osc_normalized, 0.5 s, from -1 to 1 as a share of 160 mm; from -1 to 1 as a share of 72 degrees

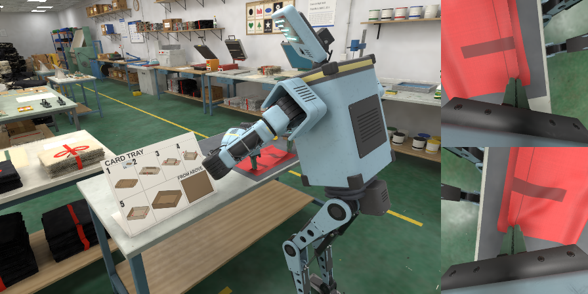R 316 -141 835, -4 14 -99, 91 42 2, 2. L 310 156 838, -5 -15 -99, -91 41 -2, 1. Base. Camera -525 1045 1474, 72 -58 -40, -64 -76 -5

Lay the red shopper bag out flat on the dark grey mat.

[-0.121, 0.010, -0.061, -0.058, 0.035, 0.020, 0.73, -0.130, -0.010, -0.064, 0.059, 0.034, -0.022, 0.74, 0.000, 0.000, 0.000]
